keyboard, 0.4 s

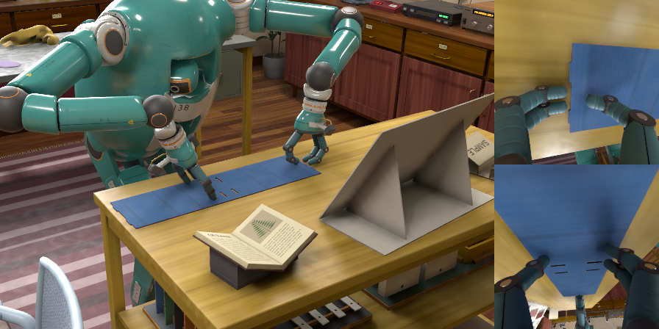R -102 665 1340, 36 89 29, -56 -5 83, 82, tips 0 -50 145, 12 50 146, -12 49 147. L 150 684 1509, -17 98 -12, -81 -21 -55, 24, tips 0 21 130, 12 -20 130, -12 -20 130. Base. Camera 687, 0 41 91, 100 -1 0

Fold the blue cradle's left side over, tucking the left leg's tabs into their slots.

R> f1 thumb 0 -1 0 L> a9 s5
